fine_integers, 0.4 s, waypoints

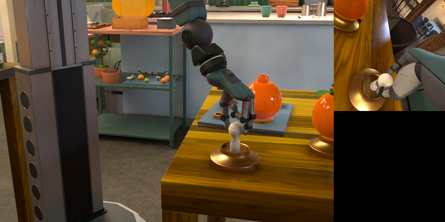R 701 0 92, 0 0 -100, 100 -2 0, 23, tips 17 20 124, 14 72 125, 6 45 69. Camera 1203 -741 409, -67 68 -30, 71 70 -1
70077,37,9188,22402,21962,13,2308,1682,2040,12440,1424,7201,12518,641,4493,6932

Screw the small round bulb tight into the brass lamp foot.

70052,16,9190,22314,22074,2,1029,-438,3010,12468,3419,6277,12541,637,4493,6856
